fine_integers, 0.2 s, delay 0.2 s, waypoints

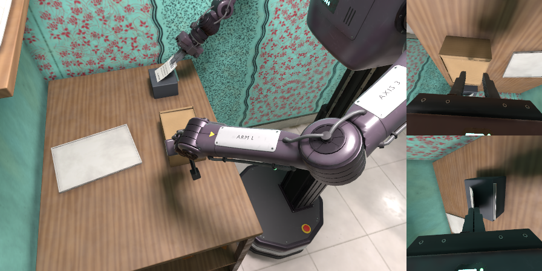R 439 -451 943, 70 -1 -71, -71 2 -70, 0. L 513 -24 942, -1 -59 -81, 100 -2 0, 35. Base. Camera 617 499 1684, -20 -58 -79, -96 28 3
43905,-45103,94334,-17435,17852,-7323,4,51266,-2427,94175,18847,18379,-6088,3478,0,0,0

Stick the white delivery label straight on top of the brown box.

45480,-44194,98043,-17346,17796,-7335,0,51266,-2440,94175,18839,18321,-6144,3478,6,14,-10
